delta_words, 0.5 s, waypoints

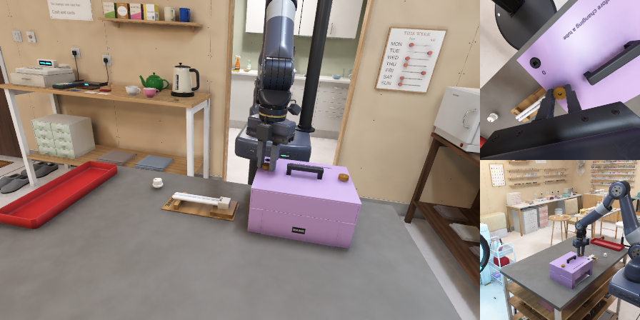R 86 280 641, -1 100 0, 84 1 -54, 23. Base. Camera 1290, 2 39 92, 100 -6 0

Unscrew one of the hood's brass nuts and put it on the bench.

R left 1 away 1 cw 7 open 15
